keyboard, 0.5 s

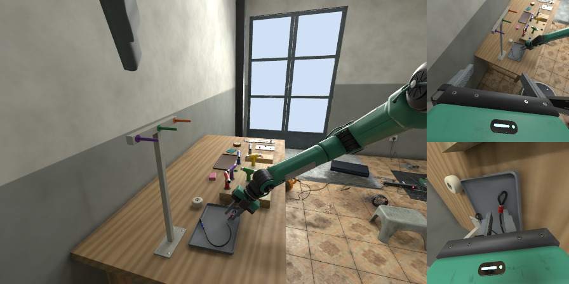R 55 579 699, -62 79 5, 75 61 -26, 26. L -123 -27 168, -16 68 71, 98 20 3, 110. Camera 615, -1 34 94, 100 3 0

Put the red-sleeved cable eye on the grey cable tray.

R> d26 r44 s3 z12
